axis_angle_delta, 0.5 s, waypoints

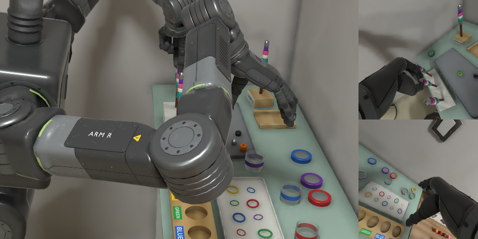R 472 -99 1054, 0 0 -100, 100 0 0, 96, tips 15 -12 123, 21 106 124, 4 106 125, -13 107 122, -28 104 102. L 367 346 961, 0 0 -100, 0 -100 0, 11, tips 15 -33 124, 24 -59 126, 6 -60 125, -10 -40 66, -21 -39 59. Base. Camera 235 -1071 1584, 8 87 -48, 100 -7 4

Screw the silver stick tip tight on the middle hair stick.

right position: -0.1 0.0 0.1; rotation: 0.17 -0.99 0.02 0.1
left position: -0.1 0.1 0.0; rotation: -0.02 0.11 0.99 4.2; gripper: 0.0; thumb: 0.0 -0.6 0.0; index: 0.0 0.7 -0.1; middle: 0.0 0.5 -0.1; little: 0.0 0.0 0.0
base: 0.0 0.0 0.0
